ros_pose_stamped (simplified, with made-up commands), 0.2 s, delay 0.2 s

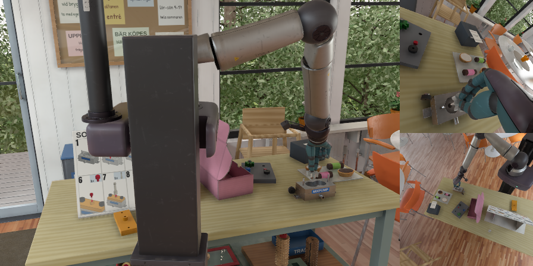R 369 -433 111, 0 0 -100, 94 -35 0, 1, tips 15 38 124, 23 53 125, 5 55 125, -10 43 56, -22 41 51. Base. Camera -823 -139 589, 96 8 -28, 8 -100 -2
pose: {position: {x: 0.3693, y: -0.4327, z: 0.1109}, orientation: {x: -0.822, y: -0.570, z: -0.003, w: 0.001}}
gripper: {position: 0.0006}
thumb: {thumb_x: 0.0149, thumb_y: 0.0384, thumb_z: 0.1242}
index: {index_x: 0.0230, index_y: 0.0526, index_z: 0.1246}
middle: {middle_x: 0.0053, middle_y: 0.0554, middle_z: 0.1253}
ring: {ring_x: -0.0100, ring_y: 0.0429, ring_z: 0.0557}
little: {little_x: -0.0219, little_y: 0.0414, little_z: 0.0508}
base: {forward: 0.0000, left: 0.0000, turn_left: 0.000}

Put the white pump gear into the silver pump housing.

pose: {position: {x: 0.3691, y: -0.4324, z: 0.0964}, orientation: {x: -0.817, y: -0.577, z: -0.001, w: -0.018}}
gripper: {position: 0.0000}
thumb: {thumb_x: 0.0141, thumb_y: 0.0490, thumb_z: 0.1204}
index: {index_x: 0.0224, index_y: 0.0500, index_z: 0.1236}
middle: {middle_x: 0.0052, middle_y: 0.0474, middle_z: 0.1214}
ring: {ring_x: -0.0103, ring_y: 0.0427, ring_z: 0.0557}
little: {little_x: -0.0215, little_y: 0.0414, little_z: 0.0509}
base: {forward: -0.0001, left: 0.0000, turn_left: 0.000}
